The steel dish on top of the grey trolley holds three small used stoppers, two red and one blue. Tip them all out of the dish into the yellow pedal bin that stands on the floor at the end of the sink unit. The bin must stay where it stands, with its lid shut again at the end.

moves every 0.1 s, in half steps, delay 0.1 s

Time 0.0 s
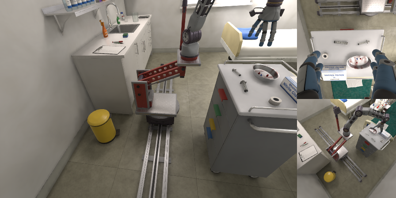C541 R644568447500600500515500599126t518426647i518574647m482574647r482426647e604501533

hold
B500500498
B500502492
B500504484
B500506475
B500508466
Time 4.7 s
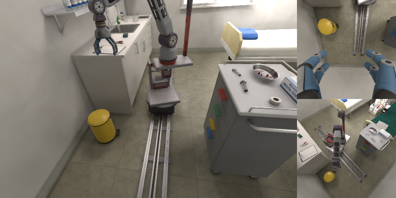C541 R423584475496600494599503483095t518443647i518554647m482554647r482446647e498500535

R476588529489548504500t500507500i500489500m500489500r500511500
R477588531489550504500t500508500i500489500m500489500r500511500
R477588531489550504500t500508500i500496500m500496500r500504500
R479588529489548504500t500509500i500496500m500496500r500504500
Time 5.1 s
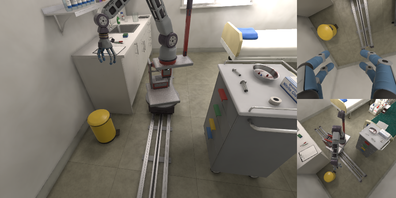C541 R418605482490599488584502446071t518453647i518540647m482540647r482460647e494502537

R477588528487548503500t500509500
R477588531487550503500t500506499i500485497m500485497r500515497
R477588531488550505500t500500499i500499500m500499500r500501500
R479588529488548505500t500502500i500501500m500501500r500499500
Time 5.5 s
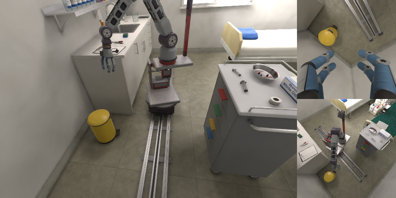C541 R413621487484597484564498423056t518462647i518534646m482534646r482466646e489504536

R477588528486548504500t500501500i500506501m500506501r500494501
R477590528486548504500
R476592529486548504500
R479592529486548504500
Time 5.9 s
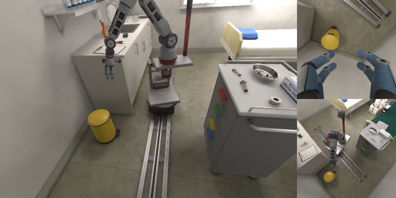C541 R408639493475595482534491406057t518463646i518536647m482536647r482464647e479509534

R477592528488548505500
R477594528486548507500
R477596528484548507500
R477596531482548509500
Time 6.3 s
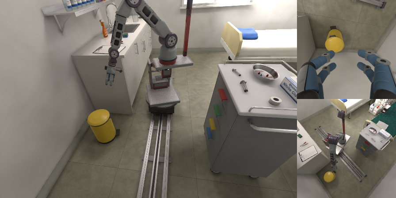C541 R403659499466593483501482402057t518463646i518536647m482536647r482464647e467519530

R476598529484546510500
R477598528483546512500
R476600527480544512500
R476600527479544513500
